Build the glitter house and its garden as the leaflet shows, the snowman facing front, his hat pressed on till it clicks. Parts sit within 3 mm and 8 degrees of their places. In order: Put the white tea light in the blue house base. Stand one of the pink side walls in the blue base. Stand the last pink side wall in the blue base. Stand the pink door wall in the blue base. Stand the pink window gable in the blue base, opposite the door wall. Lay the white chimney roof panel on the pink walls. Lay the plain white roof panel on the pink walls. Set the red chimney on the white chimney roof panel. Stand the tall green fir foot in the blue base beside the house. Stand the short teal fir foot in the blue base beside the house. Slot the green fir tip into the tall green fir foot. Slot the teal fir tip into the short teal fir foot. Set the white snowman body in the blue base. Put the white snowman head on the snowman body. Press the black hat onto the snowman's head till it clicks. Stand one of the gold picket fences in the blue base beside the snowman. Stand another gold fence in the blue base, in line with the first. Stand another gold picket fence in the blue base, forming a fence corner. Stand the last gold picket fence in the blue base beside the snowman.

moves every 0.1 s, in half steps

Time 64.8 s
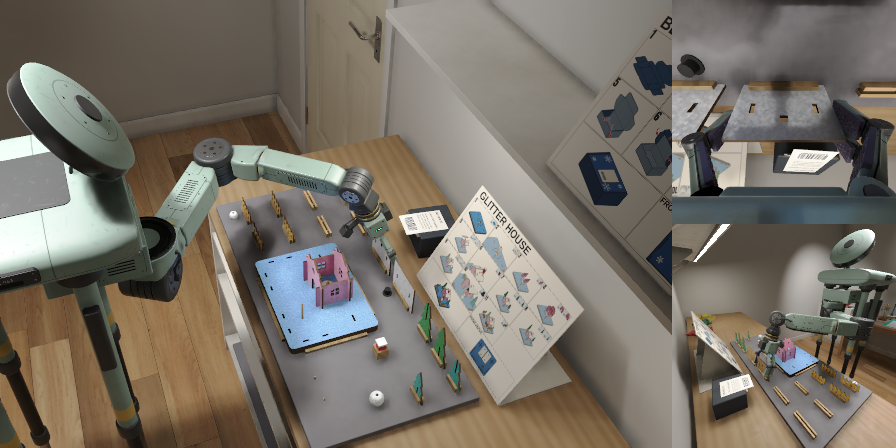C542 R537836595535593514464500593109e430785615

hold
R501484498
R501466498
R500444500
R499430502
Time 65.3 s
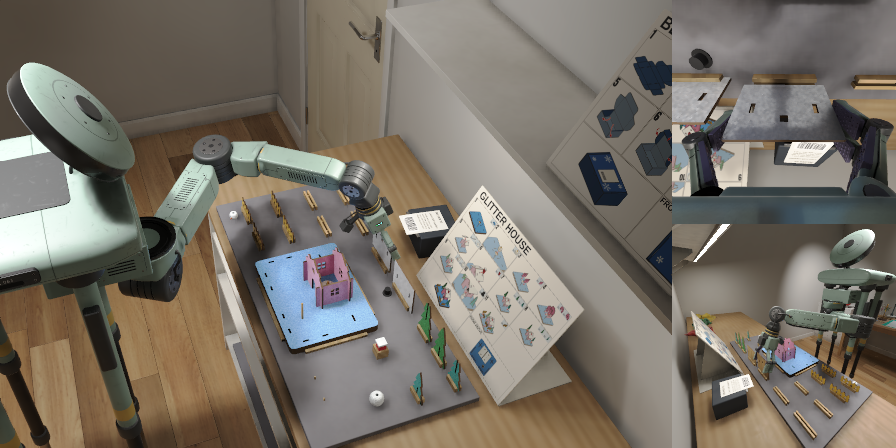C542 R537831595535593513464500593108e430782614

R499434502
R500450500
R501476498
R502492501
hold
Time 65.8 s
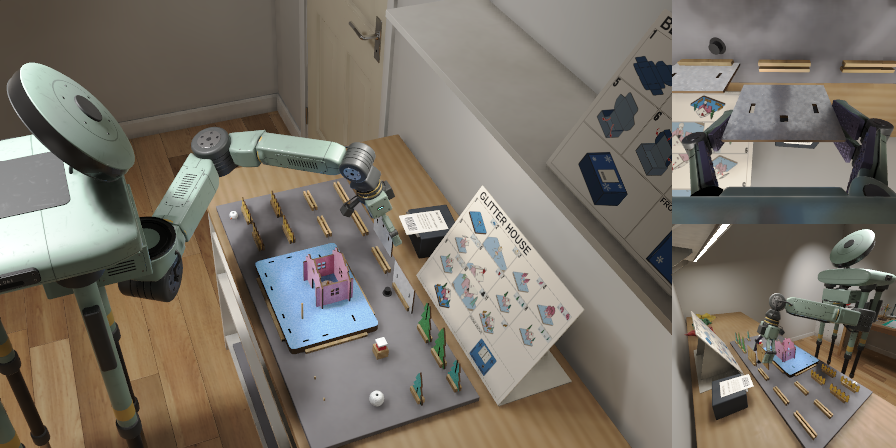C542 R537818595535593513464500593108e431776613

hold
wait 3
R497500501
hold
hold
hold
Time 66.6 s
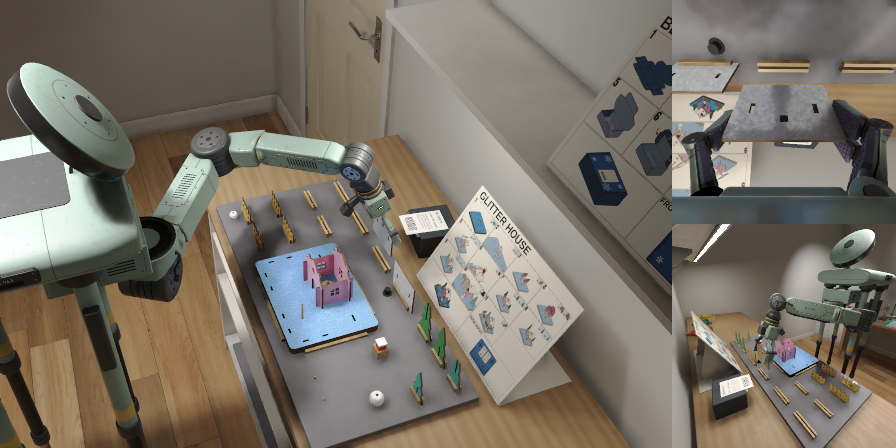C542 R537819595535593514464500593108e430776613

R500480500
R499458497500498500500
R493434491498490506500
R486424486496482509500e520456482
R482440480492476514500
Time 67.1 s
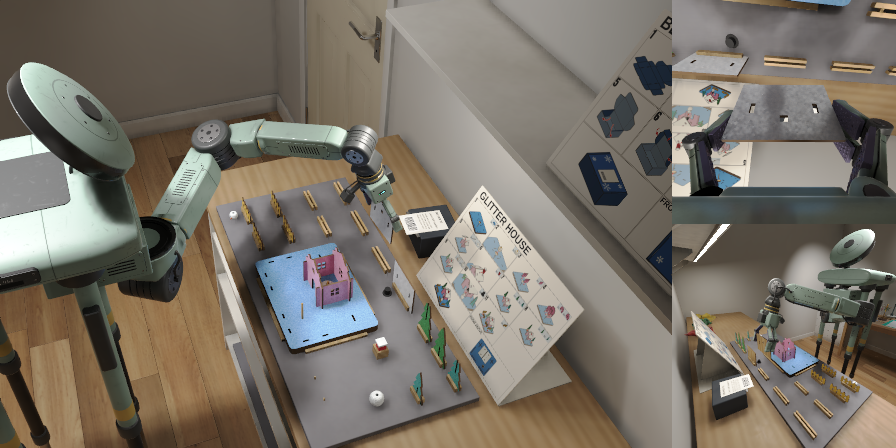C542 R535804593529594514456500590108e433769611

R477470476492472516500
R476492474491468518500
R476500474489468517500
R476500474487468517500
R473500475486468514500
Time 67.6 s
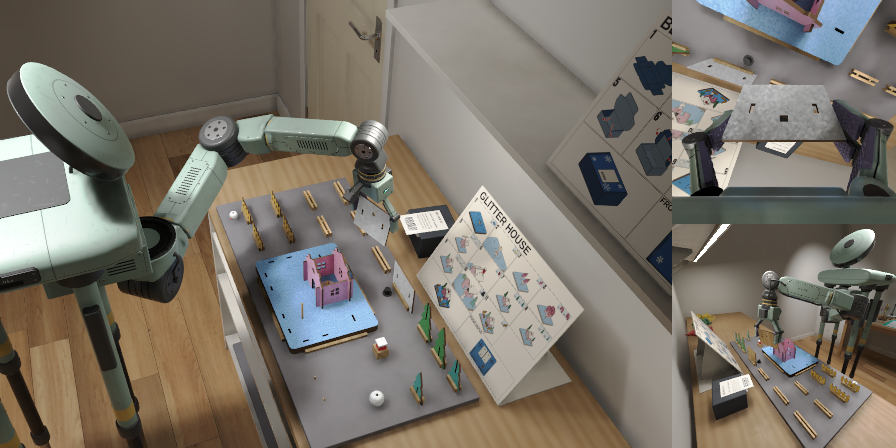C542 R528802586511599510432500573108e438764607

R473502475486470514500
R474502473486470514500
R477500472484468513500
R478500472483468511500
R476500474483470511500
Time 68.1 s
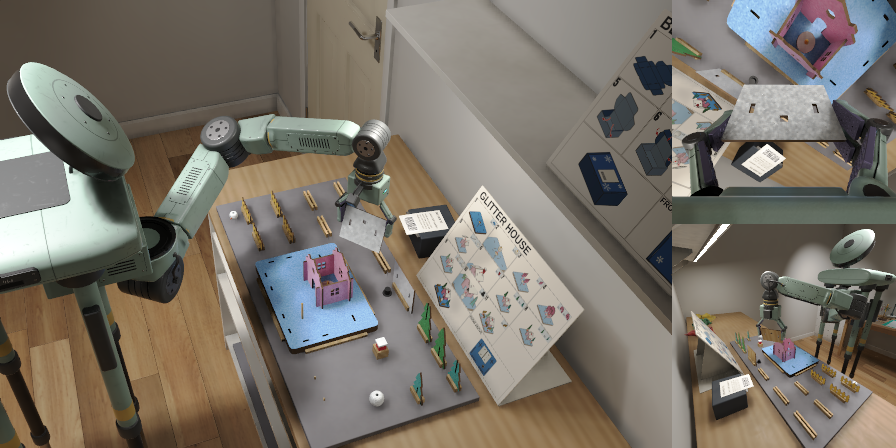C542 R522802578498600498413500550108e439763607

R476500474483468511500
R476500474482468508500
R476502474480468507500
R476500474480470507500
R477500472481470505500
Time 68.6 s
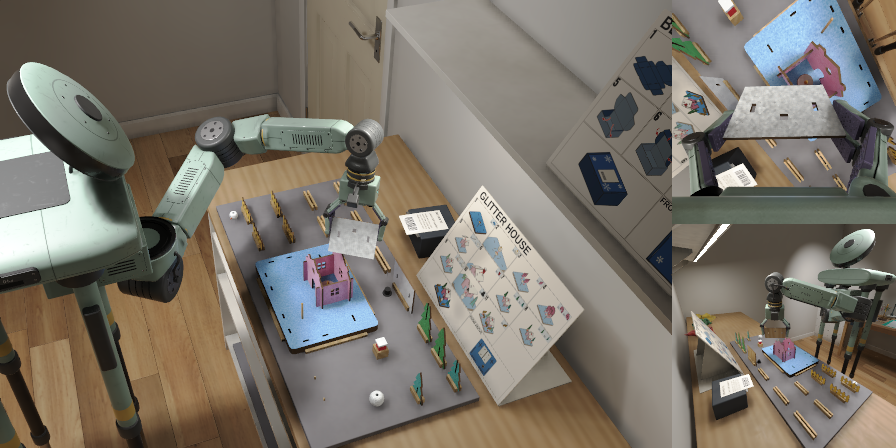C542 R515803571494598479402499522109e435766609

R478500474481468504500
R478500474480468503500
R478500474478470500500
R478500474478470500500
R477498472479468498500
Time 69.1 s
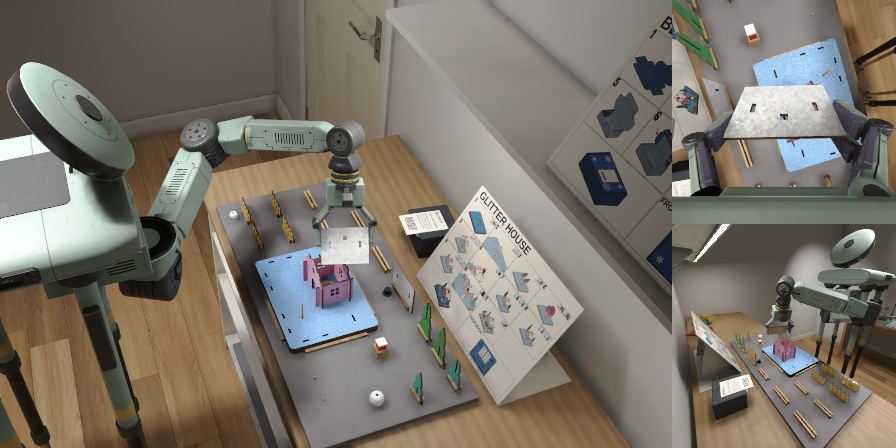C542 R509803564502592461400499493109e426770613

R478500472481468499500
R478510474480468497500
R480524475481472495500
R482554480484476496500
R486578486488484498500e457546511
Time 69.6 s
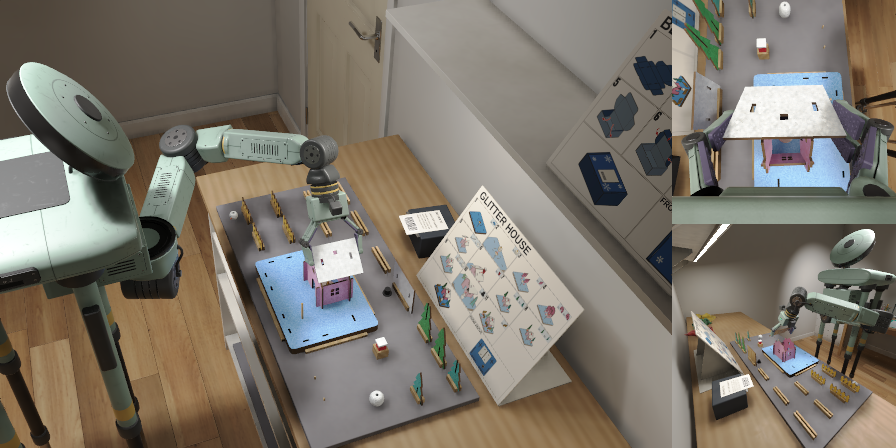C542 R504811557517585450406499467109e411778617

R493572495494492498500e471540508
R497548503498496499500e483526504
R498522506
hold
hold
hold
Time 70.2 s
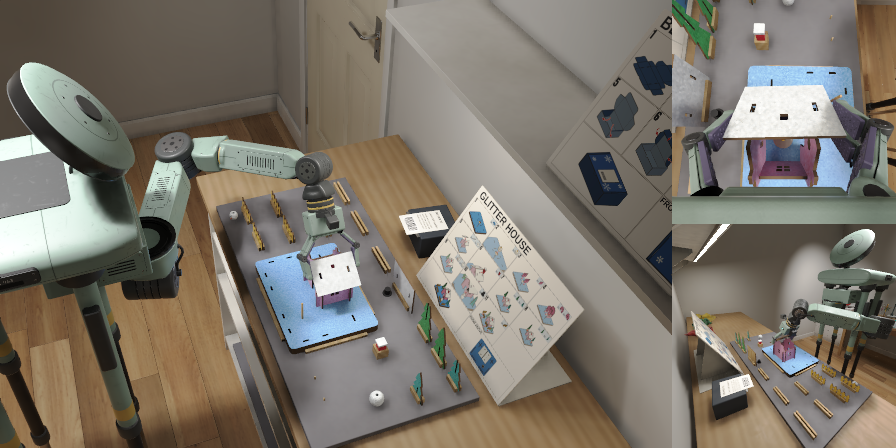C542 R503820558519584449407499464109e407784618

hold
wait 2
R500500500497502497500
R499500502496504494500
R499500502496504494500
R499500502495502496500
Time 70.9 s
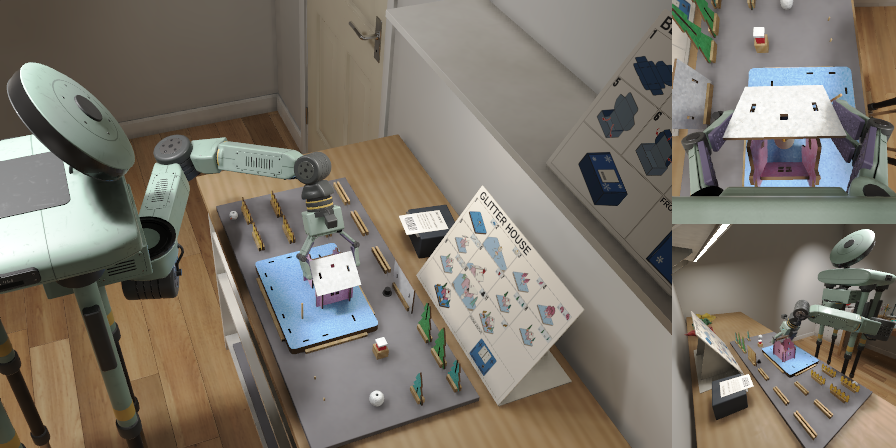C542 R503820558520582447406501466109e406786619

hold
hold
hold
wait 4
R502500501
R502502501
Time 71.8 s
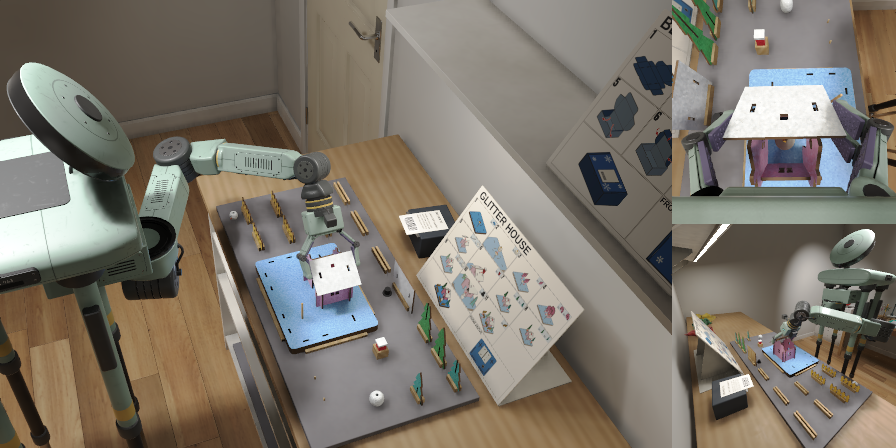C542 R503820558521581445406501467109e406787619

R500506504
R497510507
R497510507
R497514507
R499514508
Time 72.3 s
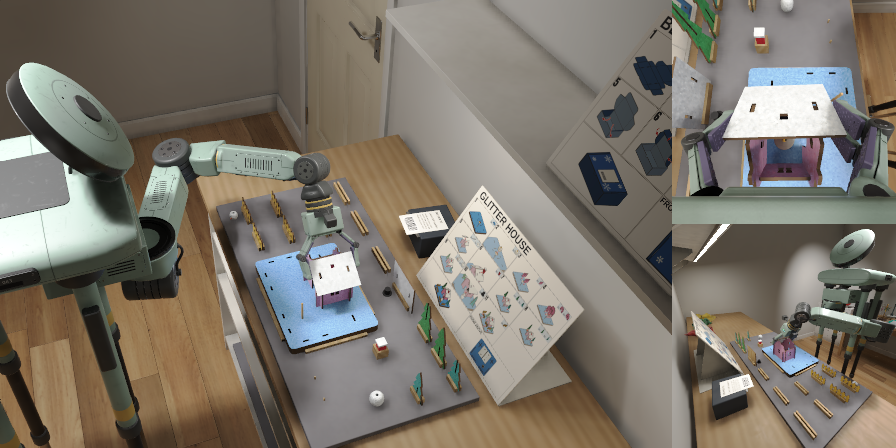C542 R503821559521580444406500466109e405789619

hold
hold
hold
R499502502
R501496498
R501496498
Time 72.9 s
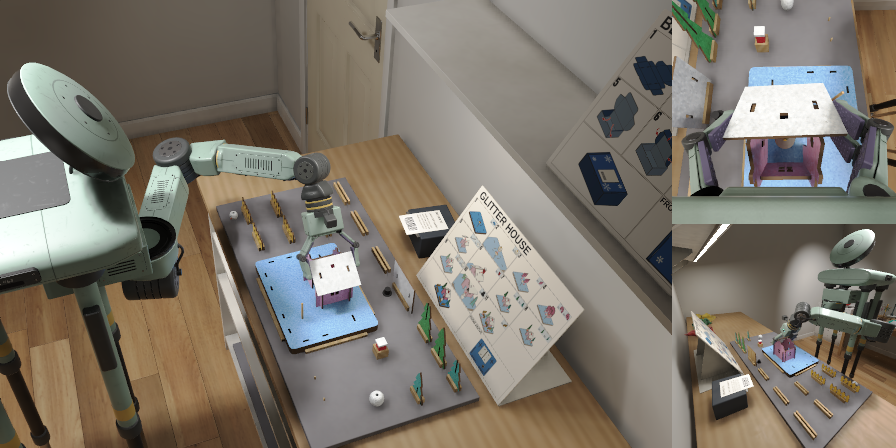C542 R503821559521581445406501466109e405788619

hold
hold
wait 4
R500500500501500498500
R500500500501502498500
R500500500501502496500
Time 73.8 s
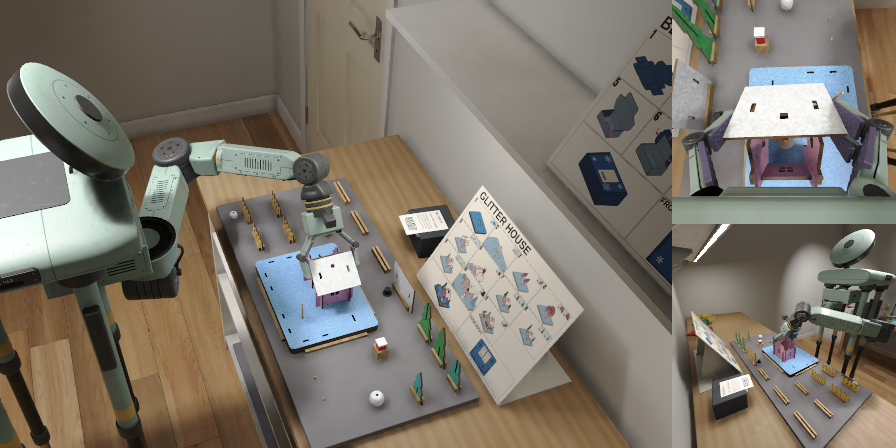C542 R503821559521581445406502467109e405788619

R500500500501502496500
hold
hold
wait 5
R499502502
R498506506
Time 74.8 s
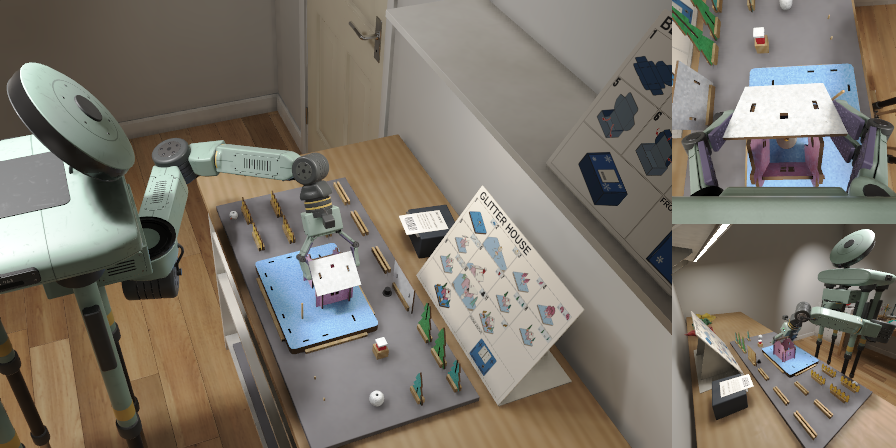C542 R503821559522581446405504468109e405789619

R498510506
R498508506
R499506504
hold
R500500500
hold
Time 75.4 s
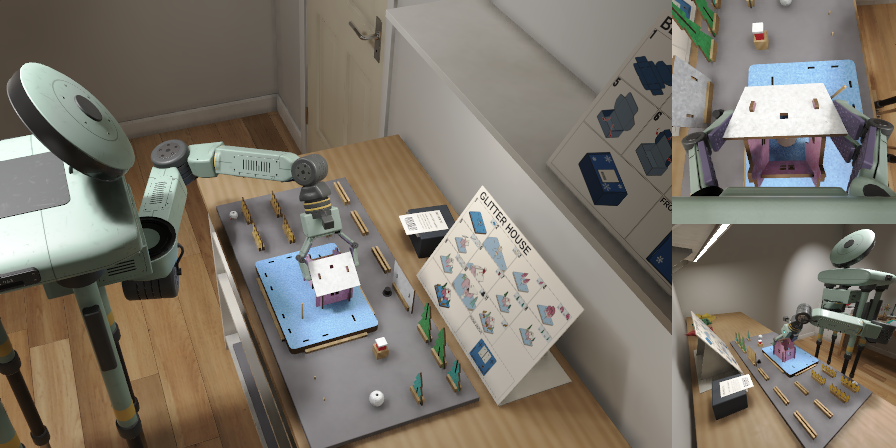C542 R502822560522581446405504468109e404790619

R500500500500500500510
hold
hold
hold
hold
hold
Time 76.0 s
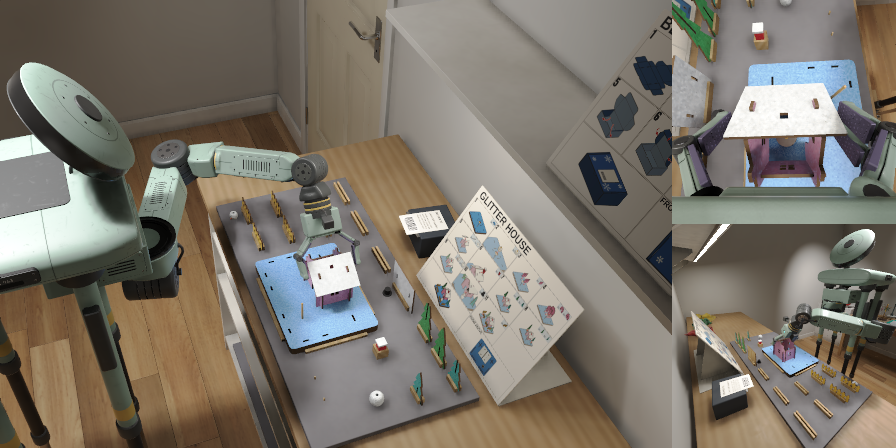C542 R502822560522581446405504468119e404790619

R504486491
R507472481
R509460478
R512458481499496502500
R521470491499484502500
